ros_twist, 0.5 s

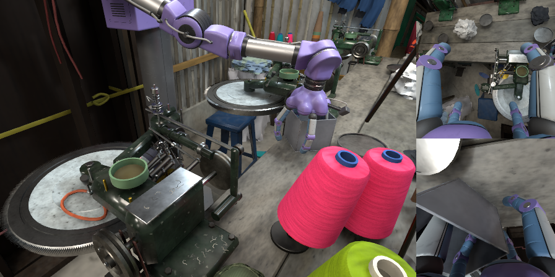R 703 -51 799, -10 2 -99, -82 -57 7, 78, tips 0 -33 177, 66 0 185, 0 64 184, -32 4 177. L 474 416 1282, 54 20 -82, 62 -75 23, 195, tips 0 110 179, 110 0 179, 0 -110 179, -110 0 179. Camera 895 -852 1260, -50 70 -52, 82 57 -3

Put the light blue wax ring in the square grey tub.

right_twist: {linear: {x: 0.000, y: 0.000, z: 0.000}, angular: {x: 0.00, y: 0.00, z: 0.00}}
right_gripper: {position: 0.087}
right_thumb: {thumb_x: 0.000, thumb_y: -0.030, thumb_z: 0.003}
right_index: {index_x: 0.007, index_y: 0.000, index_z: -0.002}
right_middle: {middle_x: 0.000, middle_y: 0.007, middle_z: -0.002}
right_ring: {ring_x: -0.030, ring_y: 0.020, ring_z: 0.009}
left_twist: {linear: {x: 0.000, y: 0.000, z: 0.000}, angular: {x: 0.00, y: 0.00, z: 0.00}}
left_gripper: {position: 0.195}
left_thumb: {thumb_x: 0.000, thumb_y: 0.000, thumb_z: 0.000}
left_index: {index_x: 0.000, index_y: 0.000, index_z: 0.000}
left_middle: {middle_x: 0.000, middle_y: 0.000, middle_z: 0.000}
left_ring: {ring_x: 0.000, ring_y: 0.000, ring_z: 0.000}
